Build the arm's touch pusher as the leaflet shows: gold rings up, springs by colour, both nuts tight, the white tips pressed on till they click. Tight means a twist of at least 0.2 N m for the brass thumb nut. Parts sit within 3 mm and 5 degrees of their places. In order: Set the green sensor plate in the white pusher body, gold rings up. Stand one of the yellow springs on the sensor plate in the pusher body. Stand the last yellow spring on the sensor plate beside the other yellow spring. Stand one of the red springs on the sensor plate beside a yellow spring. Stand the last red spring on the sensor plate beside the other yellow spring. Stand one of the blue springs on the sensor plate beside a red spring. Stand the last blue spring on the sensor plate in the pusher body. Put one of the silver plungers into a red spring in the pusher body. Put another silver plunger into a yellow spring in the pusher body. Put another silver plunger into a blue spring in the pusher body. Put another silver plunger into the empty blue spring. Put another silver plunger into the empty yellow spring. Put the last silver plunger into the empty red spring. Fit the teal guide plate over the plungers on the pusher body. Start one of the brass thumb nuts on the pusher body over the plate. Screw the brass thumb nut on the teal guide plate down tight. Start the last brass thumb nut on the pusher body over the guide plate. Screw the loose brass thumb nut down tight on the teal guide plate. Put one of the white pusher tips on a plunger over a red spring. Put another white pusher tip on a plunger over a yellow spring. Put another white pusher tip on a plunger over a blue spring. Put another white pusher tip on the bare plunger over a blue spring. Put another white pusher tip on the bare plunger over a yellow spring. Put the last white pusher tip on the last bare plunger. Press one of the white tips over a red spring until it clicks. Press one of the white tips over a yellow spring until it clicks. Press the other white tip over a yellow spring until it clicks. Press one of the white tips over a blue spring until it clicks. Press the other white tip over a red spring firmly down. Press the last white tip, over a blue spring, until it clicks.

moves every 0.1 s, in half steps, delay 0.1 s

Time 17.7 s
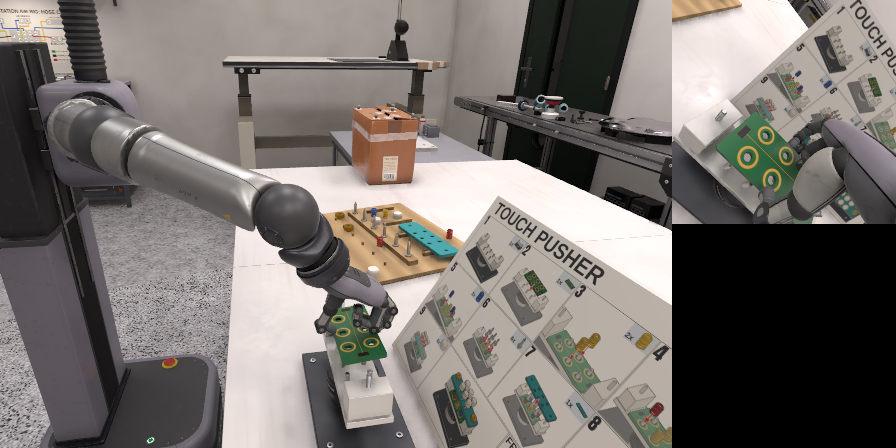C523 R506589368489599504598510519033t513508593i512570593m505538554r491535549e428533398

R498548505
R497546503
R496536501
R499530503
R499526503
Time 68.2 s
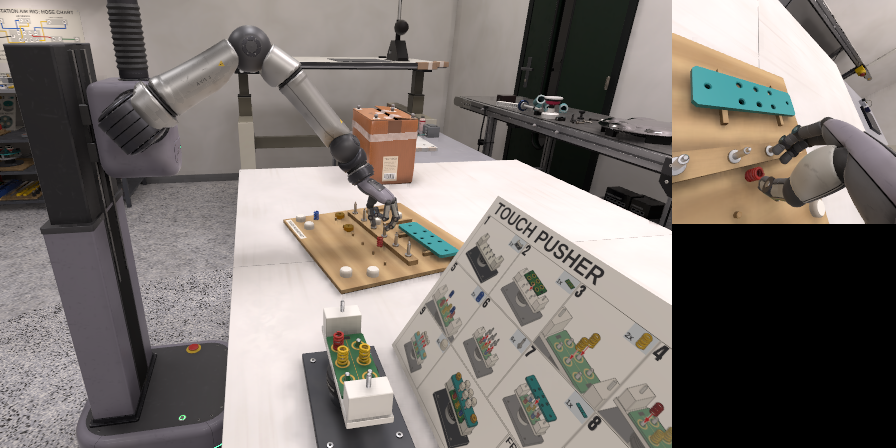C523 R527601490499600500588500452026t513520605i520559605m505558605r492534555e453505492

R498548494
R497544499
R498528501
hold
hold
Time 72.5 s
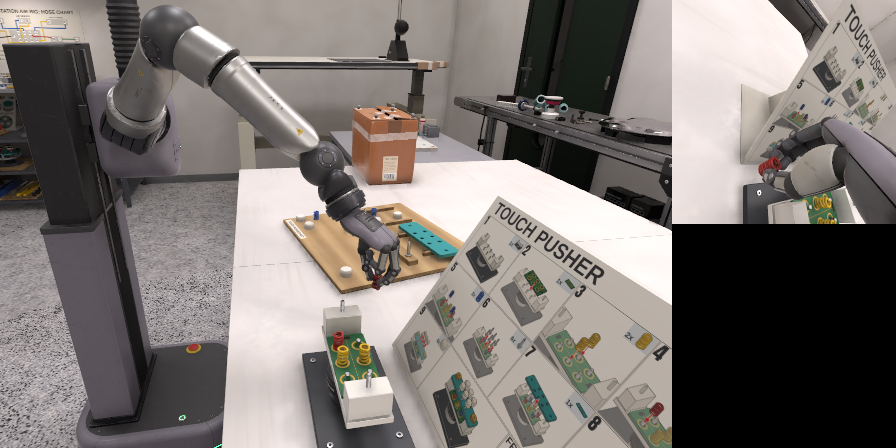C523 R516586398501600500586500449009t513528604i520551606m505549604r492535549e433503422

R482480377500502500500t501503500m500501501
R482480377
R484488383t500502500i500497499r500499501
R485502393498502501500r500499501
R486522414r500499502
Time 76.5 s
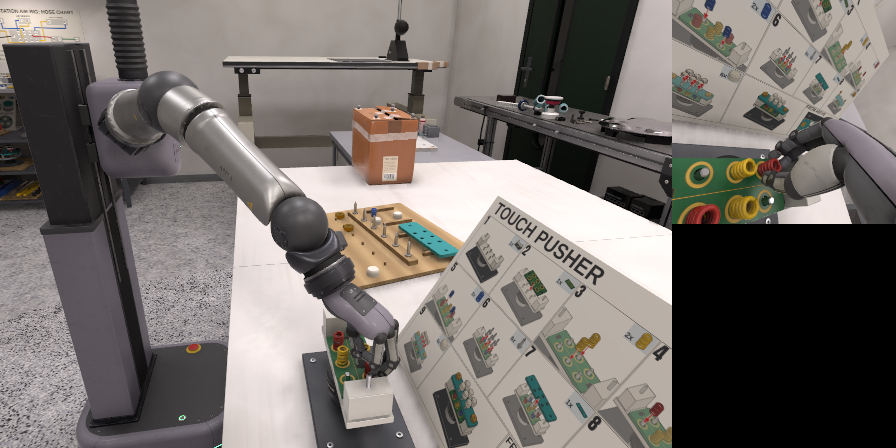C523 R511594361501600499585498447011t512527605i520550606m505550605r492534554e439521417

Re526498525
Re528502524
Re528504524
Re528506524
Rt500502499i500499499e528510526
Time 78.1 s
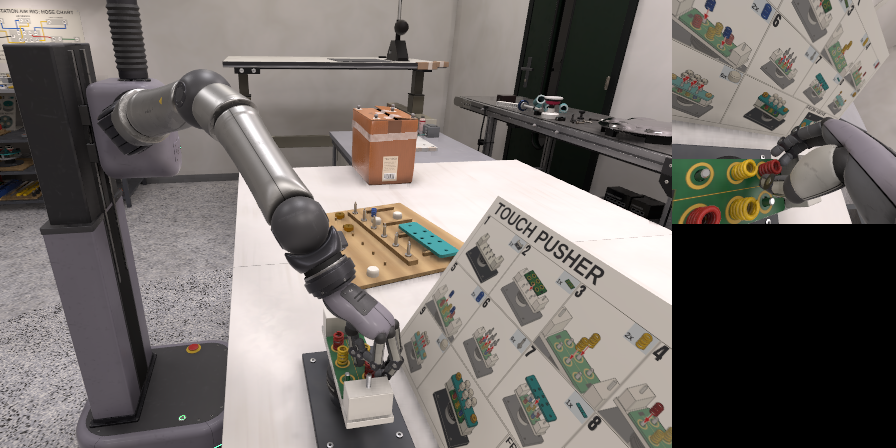C523 R512595361502600499585498447020t513523605i520556605m505555605r492534555e447521425

R499472503
R500456517
R501444540500498500500
R500450572
R500470602500496500500
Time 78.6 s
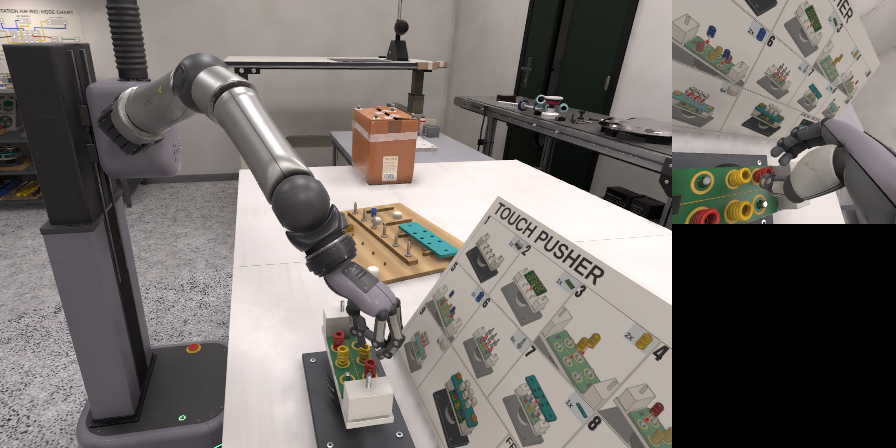C523 R512586367502600499585498448019t513523605i520555605m505555605r492534555e447512430

R501492623500496500500
R502502631500494500500
R502504633501494502500
R502502633501494502500
R501502633
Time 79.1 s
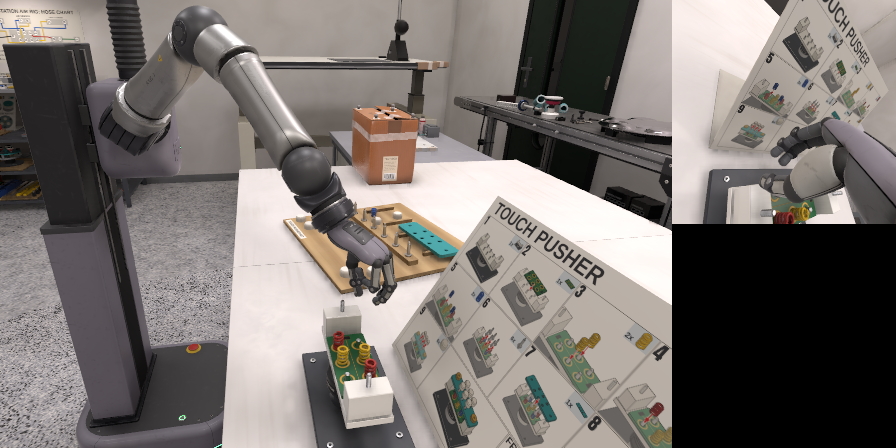C523 R512586395502600499587498451019t513523605i520555605m505555605r492534555e444497442

R501504633501496502500
R498504632501494502500
R498504632500494500500
R494506632500494500500
R492506632502494499500e496478554
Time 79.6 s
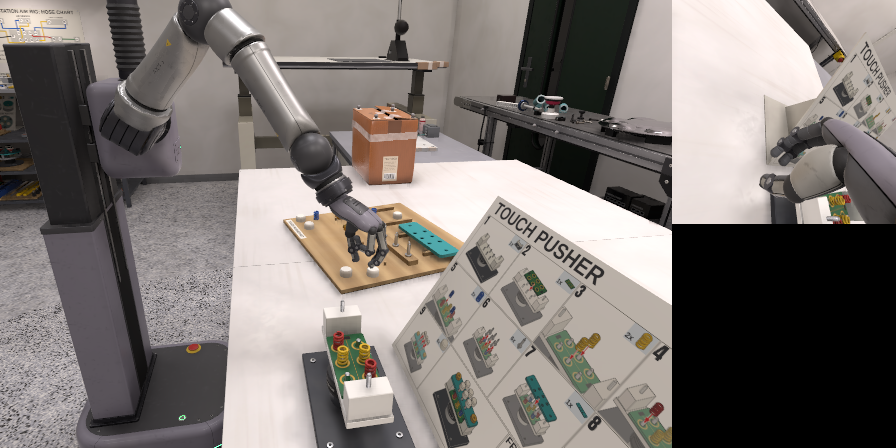C523 R512587425501600499589498454019t513523605i520555605m505555605r492534555e443489455

R487506632503494501500e495482557
R485506631501494502500
R480508630
R478508631500496500500
R474510630500494500500
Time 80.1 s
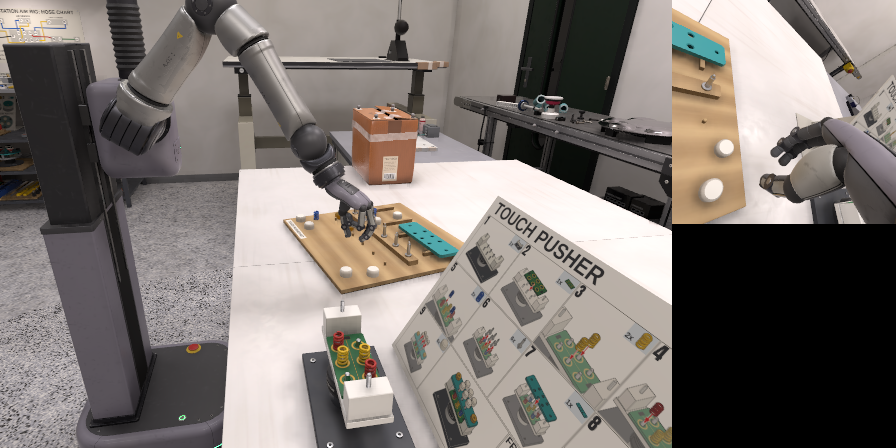C523 R509589454501600499591499458019t513523605i520555605m505555605r492534555e442486471

R471508629502494499500
R469508628503494501500e483498578
R467510628501494502500e478502582
R463512628e479502567
R460512627500494500500e487502536
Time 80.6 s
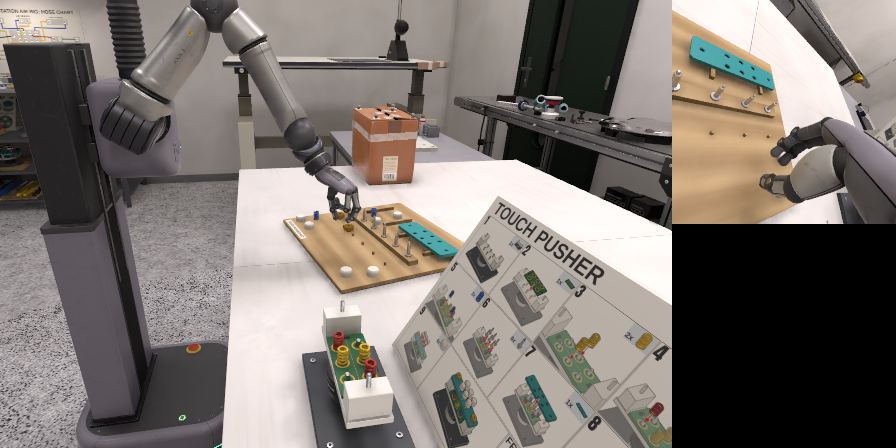C523 R502591483501600499592499462019t513523605i520555605m505555605r492534555e438486488

R459510625e496502514
R459510623502494499500e506506504
R459510623501494502500e509512514
R457510625501494502500e516518516
R459512623e517524524
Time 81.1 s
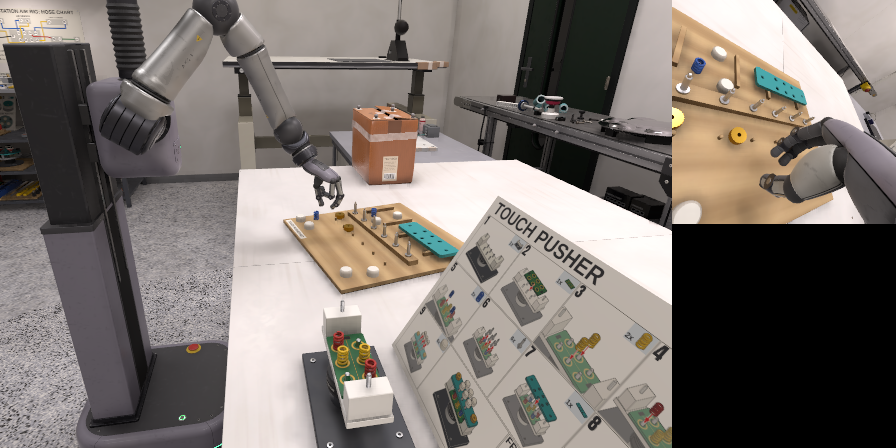C523 R492594511500600500594499466019t513523605i520555605m505555605r492534555e438488492

R461512618500496500500e522530520
R468518594500496500500e526534519
R477528566e532536512
R487528536503498501500e526530508
Re516518503
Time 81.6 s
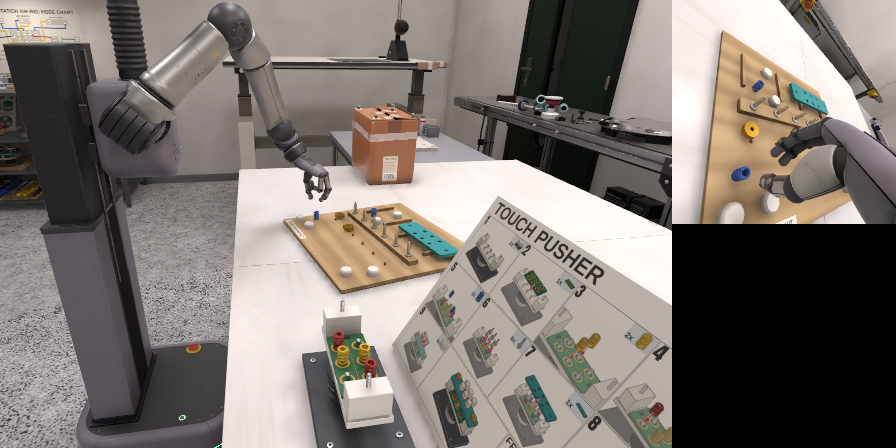C523 R486599530500600499595500468019t513523605i520555605m505555605r492534555e444495496

hold
hold
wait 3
R499500496
hold
hold
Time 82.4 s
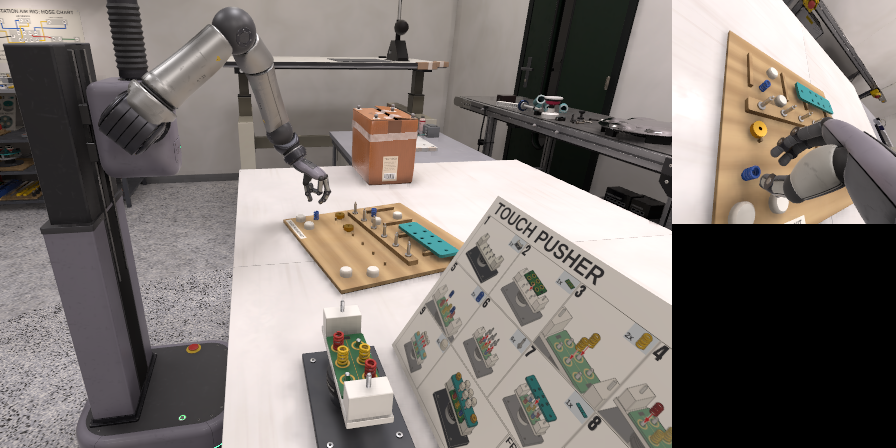C523 R485600530500600500595500468019t513523605i520555605m505555605r492534555e445496496

R500498500
hold
hold
R501522502499500498500t500497500i500504500m500503500e517520500
R499544504e531540504
R499556504e531546508
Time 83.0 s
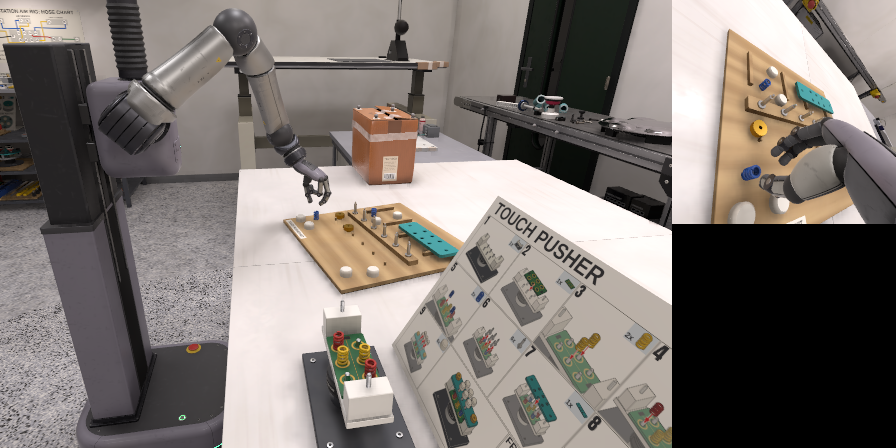C523 R486603530500600500595500468024t513521605i520558605m505558605r492534555e447499496

R501550504
R499532503
R498514501
hold
hold
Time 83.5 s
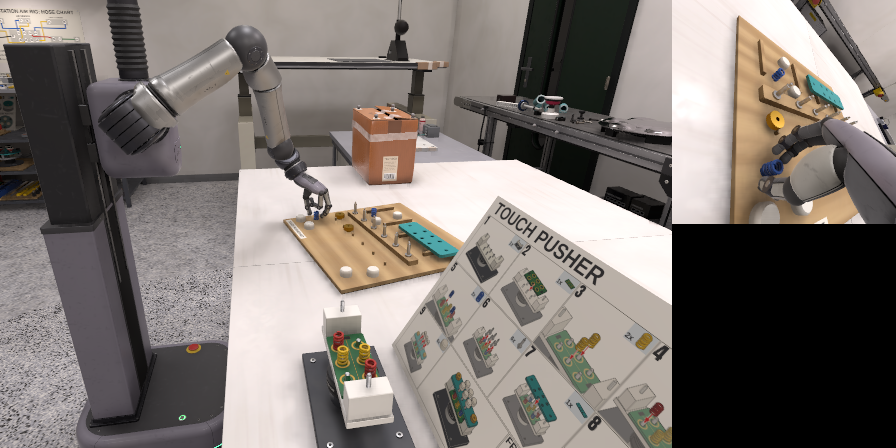C523 R486610531500600500595500468026t512520605i520559605m505558605r492534555e450504498

hold
Rt500508500i500495500m500495500
hold
Rt500507499i500494500m500495500
Rt500503499i500498500m500499500
Rt500506498i499497499m500497499r500500499
Rt501509497i499496498m500496498r500500497
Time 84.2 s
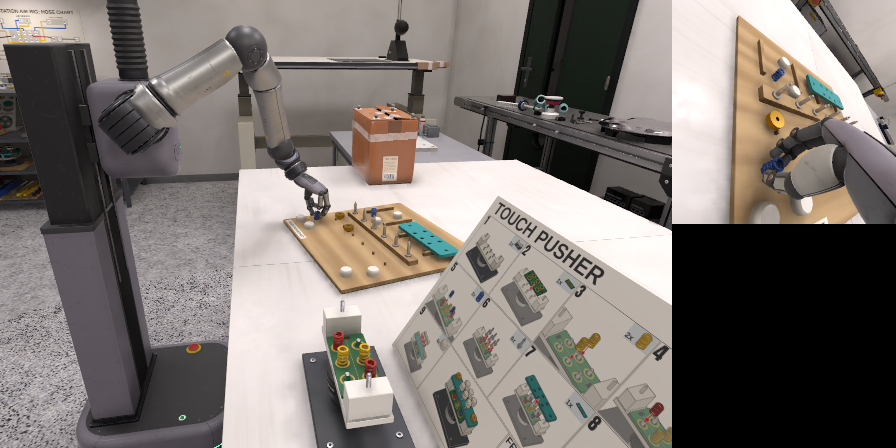C523 R486610531500600500595500468012t513528604i520553605m505553605r492534555e450504498

R498490501
R498476501i500497499
R499452496r500500498
R498426488r500500498
R496418463r500500498
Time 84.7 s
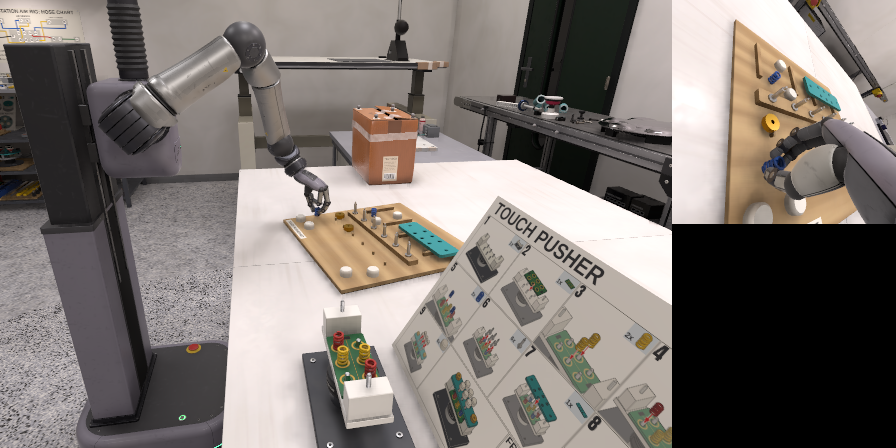C523 R486605530501600500595499468009t513531604i520552605m505552605r492534552e448499494

R494426430500502500500
R490448400500504500500r500500498
R490468383500506500500
R489480374498506501500
R491484372498506501500r500501498
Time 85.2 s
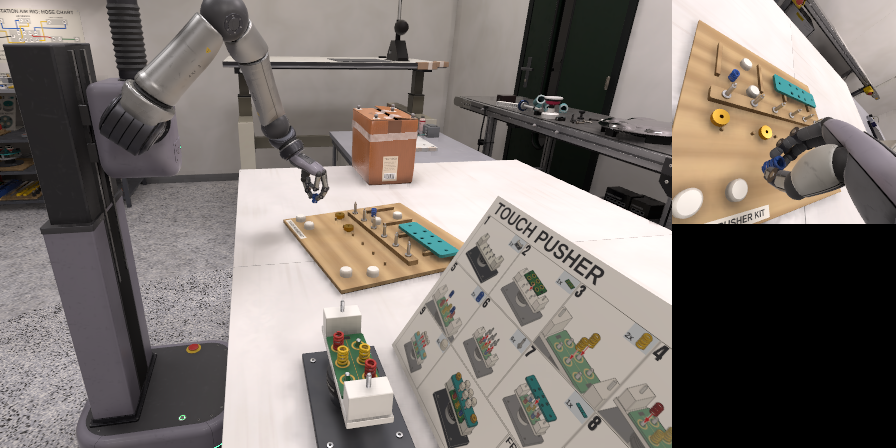C523 R485592511501600500594499466009t513531603i520552605m505552605r492534549e442487476

R489486372
R489486374500504500500
R489488374500506500500
R491488374498506501500t500506498r500501499
R493488373498506501500
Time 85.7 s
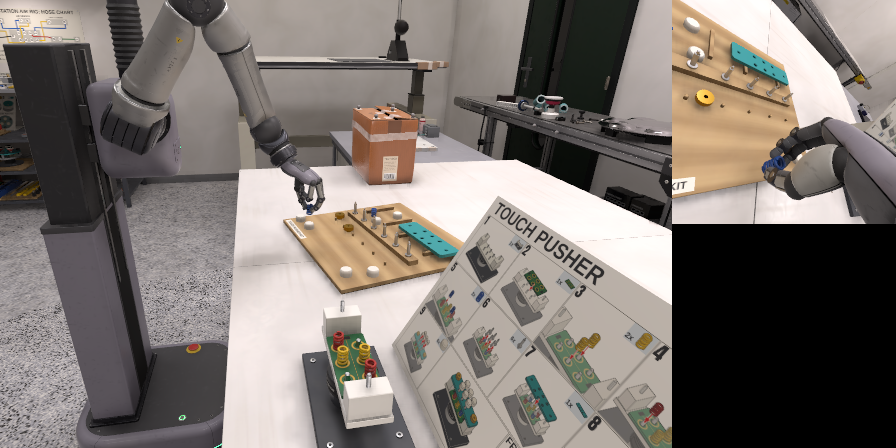C523 R483589482501600501593500462009t513531603i520552605m505552605r492535547e434482455

R496488374498506501500
R498488375
R502488374498506501500
R507488375500506500500e456494467
R508488374500506500500e472488493
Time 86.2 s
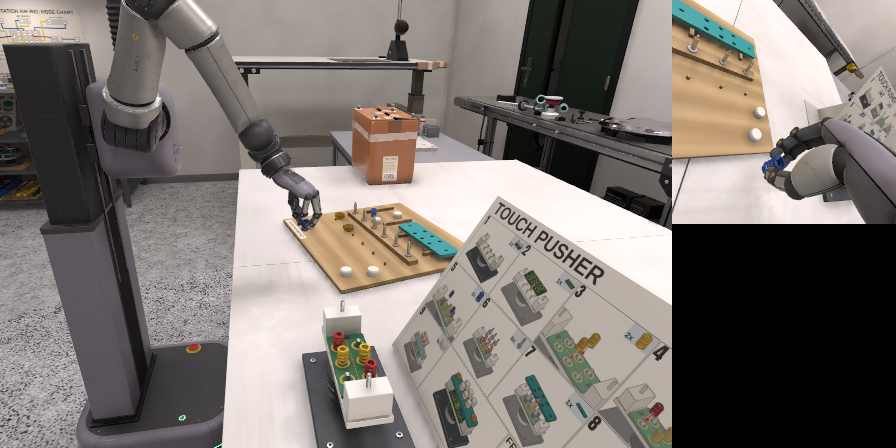C523 R483586453500600500591500459009t513531603i520552605m505552605r492536546e423481441

R513488375498506501500e486490503
R515488374e494500496
R519490374497506499500e499508485
R521490374e508514480
R524492375500506500500e519518481
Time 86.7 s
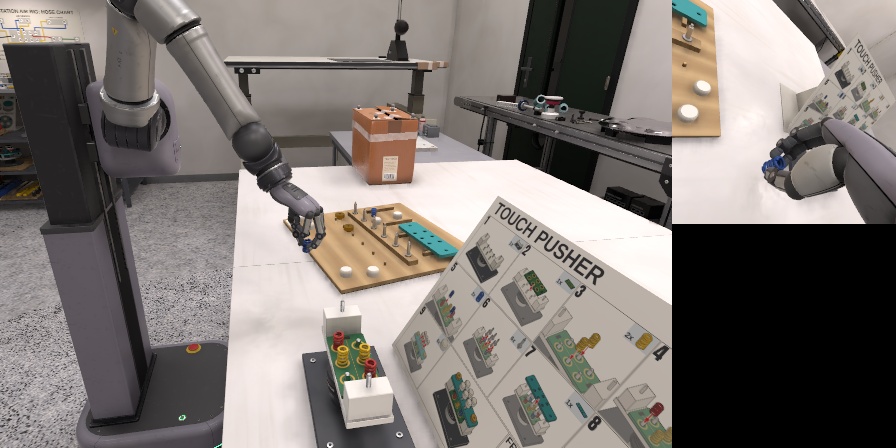C523 R487584424500600500589500455009t513531603i520552605m505552605r492536546e421481439

R526492376498506501500
R531492377498506501500
R533492378
R533492378499504498500
R533492378499506498500
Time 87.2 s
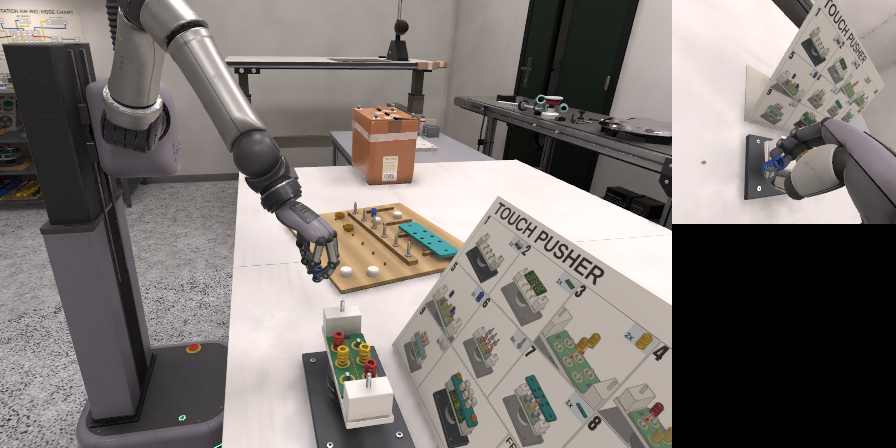C523 R494583396500600500588501452009t513531603i520552605m505552605r492536546e430488436

R533492378
R533492378498506501500
R533500384497506499500
R530514392
R523528415499504498500
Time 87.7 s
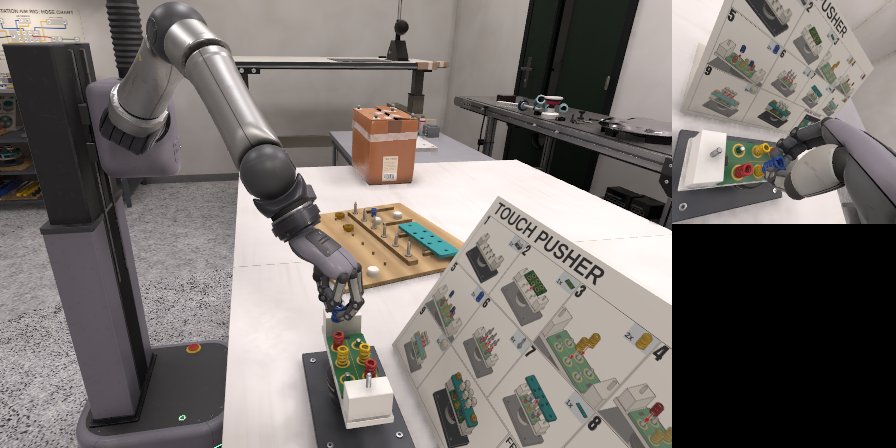C523 R501583369500600500586501448009t513531603i520552605m505552605r492536546e441504428

R514542449
R505538477
R500522494
hold
hold
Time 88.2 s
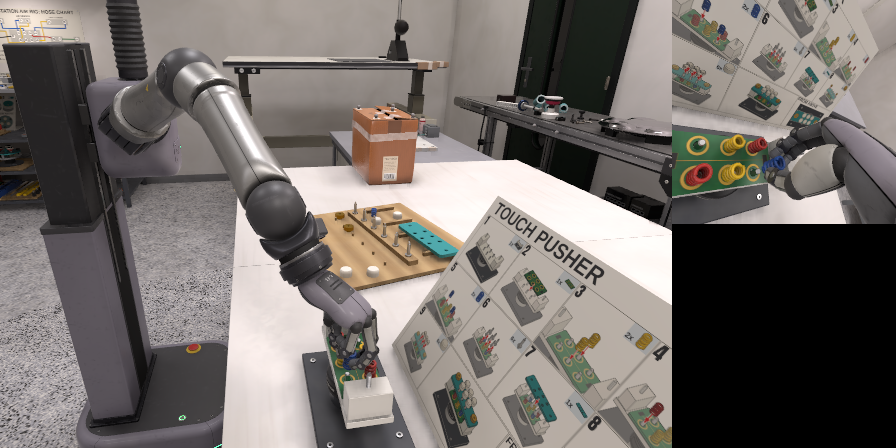C523 R504590359500600501585500447009t513531603i520552605m505552605r492536546e442514423

hold
hold
hold
R499498504
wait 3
R497502503503500497500
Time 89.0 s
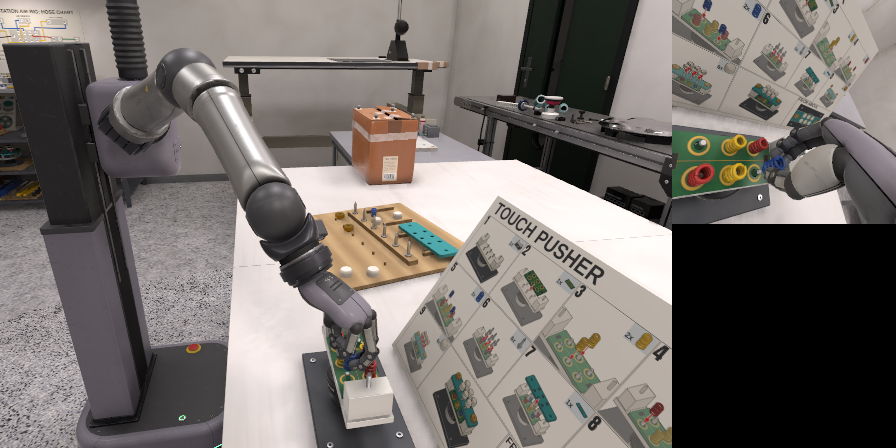C523 R504590360500600500585500447009t513531603i520552605m505552605r492536546e442514423

R497508503506500494500
R496516501
R496522501
R499524503502500499500
R499522503
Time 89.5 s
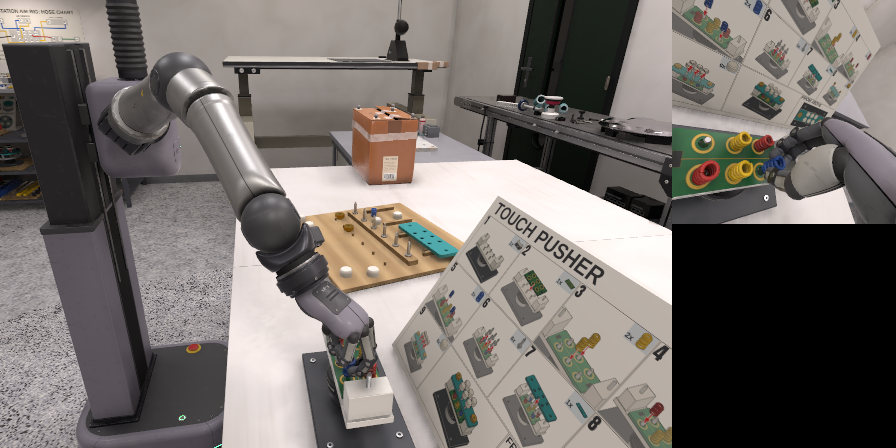C523 R504594360503600503585499447009t513531603i520552605m505552605r492536546e441516421

R498514501
hold
R501504502
hold
hold
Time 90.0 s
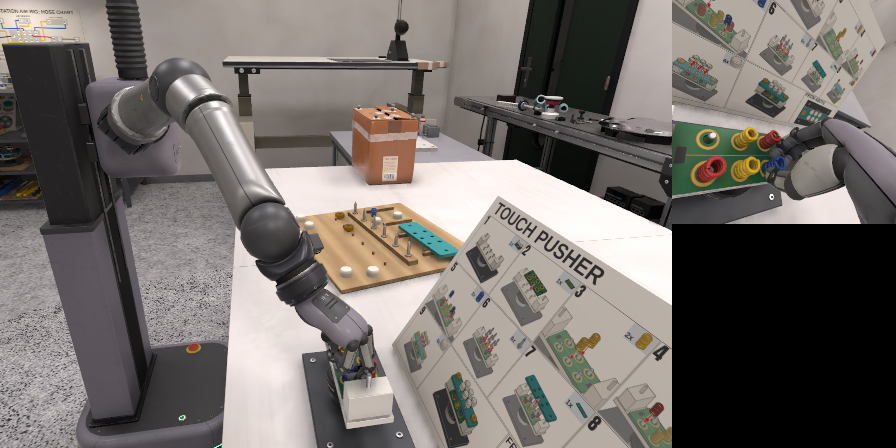C523 R504596360503600504585499447008t513530604i520551604m505551604r492536546e441517420

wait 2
Re495504493
Re485502486
Re476504479
Re473504478
Re473506478
